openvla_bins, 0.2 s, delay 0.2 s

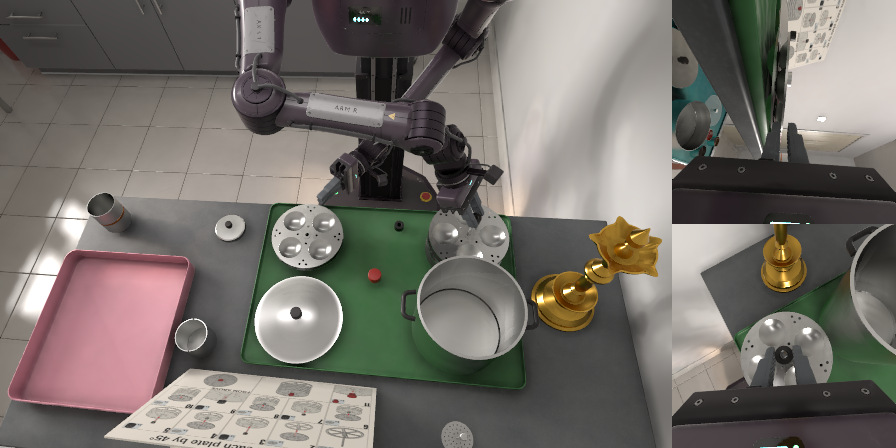R 297 -16 929, 49 63 61, -52 77 -37, 23. L -35 -69 1137, -66 68 -32, -8 -48 -87, 8. Base. Camera 996, -7 -48 -88

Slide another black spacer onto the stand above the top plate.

129 131 133 128 128 128 27 124 132 126 128 128 128 21 128 128 128
